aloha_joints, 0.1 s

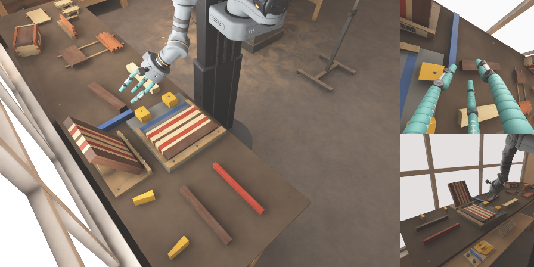R joints 3 100 61 107 25 -40 97, 58 -545 104, -29 -66 -69, -29 -63 72, 58. Torso joints 926. Base. Camera 916 -710 863, -54 32 -78, 51 86 0
[0.049, 1.737, 1.068, 1.873, 0.428, -0.706, 1.698, 0.45, 0.926, 0.000, 0.000, 0.000]

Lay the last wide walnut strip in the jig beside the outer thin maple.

[0.195, 1.552, 1.100, 1.763, 0.800, -0.661, 1.522, 0.45, 0.926, 0.000, 0.000, 0.000]
